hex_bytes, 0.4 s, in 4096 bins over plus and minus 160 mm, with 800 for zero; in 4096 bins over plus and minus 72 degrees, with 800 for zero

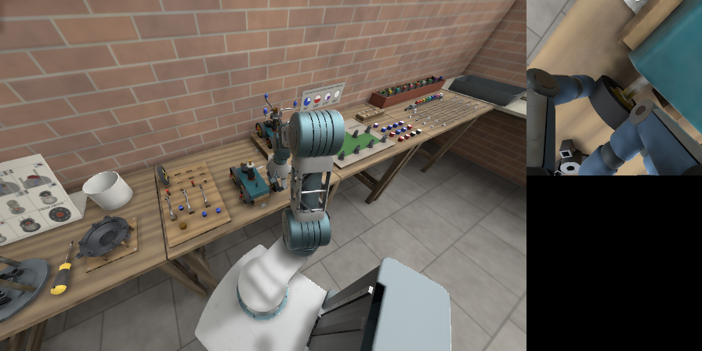R 62 647 568, -6 99 9, -45 -11 89, 62, tips 0 -40 158, -23 0 98, 0 41 158, -126 0 136. Base. Head -54 46. Camera 1557, 0 72 69, 100 0 0

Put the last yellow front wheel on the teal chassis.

8808017FE800800800B48800800800800800800800800800800800800800800800800800
